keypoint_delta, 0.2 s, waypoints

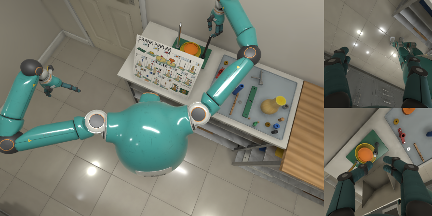R 290 839 726, 3 100 2, 47 0 -88, 23, tips 0 -20 146, 12 20 147, -12 20 147. L -510 854 358, 0 100 0, 100 0 10, 126, tips 0 75 145, 12 -74 147, -12 -74 147. Base. Camera 1131, 0 95 30, 100 0 0

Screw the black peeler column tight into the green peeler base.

R504499511487500499500500496t500500500i500501500m500501500 L500500500 B500500500
